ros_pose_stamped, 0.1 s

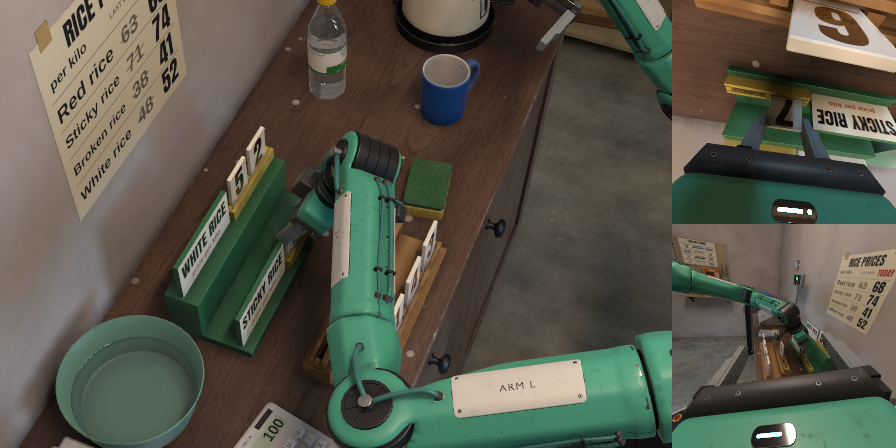R 444 -255 309, 32 95 -7, 92 -29 28, 110. L 671 30 87, 52 -3 -85, 6 100 0, 49. Camera 306 908 1316, 20 -58 -79, -95 -33 0
right_pose: {position: {x: 0.4437, y: -0.2552, z: 0.3088}, orientation: {x: -0.528, y: -0.506, z: -0.604, w: 0.317}}
right_gripper: {position: 0.1100}
left_pose: {position: {x: 0.6705, y: 0.0299, z: 0.0867}, orientation: {x: 0.030, y: 0.962, z: -0.008, w: 0.270}}
left_gripper: {position: 0.0488}

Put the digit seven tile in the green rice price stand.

right_pose: {position: {x: 0.4439, y: -0.2551, z: 0.3088}, orientation: {x: -0.528, y: -0.507, z: -0.604, w: 0.317}}
left_pose: {position: {x: 0.6702, y: 0.0297, z: 0.0867}, orientation: {x: 0.030, y: 0.963, z: -0.008, w: 0.269}}
left_gripper: {position: 0.0378}
